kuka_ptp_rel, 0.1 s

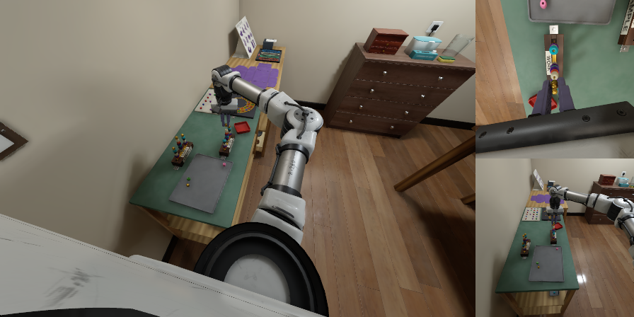R joints 15 94 -91 73 -86 90 -135, 816 229 160, 0 0 -100, -22 97 0, 13. Torso joints 634. Base. Camera 242 19 659, 60 16 -79, 25 -97 0

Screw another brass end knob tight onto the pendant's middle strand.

PTP_REL {A1 -0.19, A2 -0.32, A3 -0.28, A4 -0.22, A5 -0.22, A6 -0.27, A7 -0.07}
GRIP(9.6)
